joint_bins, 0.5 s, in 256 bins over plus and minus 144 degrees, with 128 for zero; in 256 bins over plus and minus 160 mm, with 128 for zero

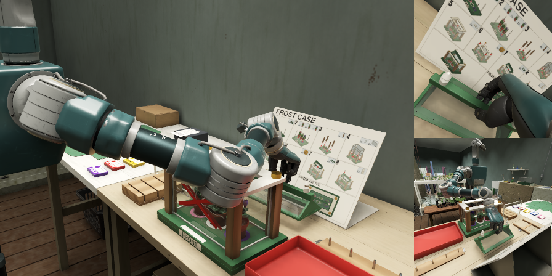R joints 62 39 -63 79 -135 63 -142, 690 -193 99, 0 -1 -100, 100 1 0, 11, tips 15 33 124, 24 59 126, 6 60 125, -10 42 56, -22 42 51. Torso joints 746. Base. Camera -129 -849 565, 60 74 -30, 78 -63 1

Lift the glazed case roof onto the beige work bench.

126 127 127 126 127 125 128 33 127 114 132 130 136 131 128 134 130 128 128 128 128 128 128 128 128 128 128
